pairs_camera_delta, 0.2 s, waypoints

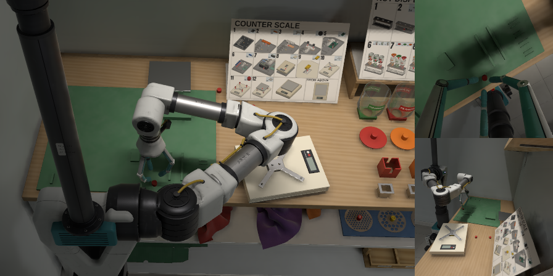R -171 112 1529, -4 59 81, 45 74 -51, 30, tips 0 -22 200, 18 11 199, -19 11 199. Base. Camera 2161, 5 -59 -81

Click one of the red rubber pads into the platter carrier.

position x=-1 y=+9 z=+8 rotation rx=-0.1 ry=-0.3 rz=-0.2 grip=-1 thumb thumb_x=+0 thumb_y=+0 thumb_z=+0 index index_x=-1 index_y=-1 index_z=-1 middle middle_x=+1 middle_y=-1 middle_z=-1 | base forward=+0 left=+0 turn_left=+0.0
